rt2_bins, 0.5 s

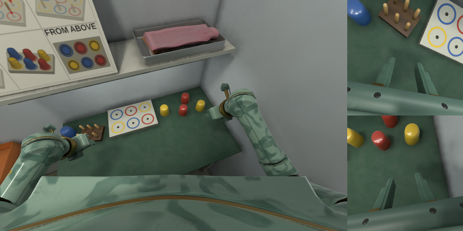R 423 -185 178, 40 14 -91, 35 -94 1, 40. L 274 373 158, 36 13 -93, 49 -87 7, 40. Base. Head 0 58. Camera 100 0 682, 53 0 -85, 0 -100 0

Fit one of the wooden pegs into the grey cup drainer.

0 128 128 122 128 128 128 161 128 128 122 128 128 128 163 128 128 128 128 128
